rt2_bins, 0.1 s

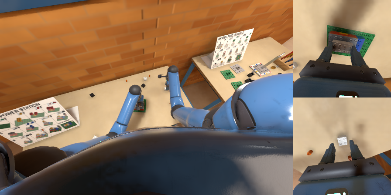R 530 -309 798, 1 0 -100, 97 -23 1, 47. L 406 -11 822, 1 0 -100, 27 96 0, 57. Base. Camera 87 -12 1583, 43 -9 -90, -22 -98 0

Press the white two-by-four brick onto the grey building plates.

0 128 128 128 128 128 128 128 128 129 134 128 128 128 128 128 128 128
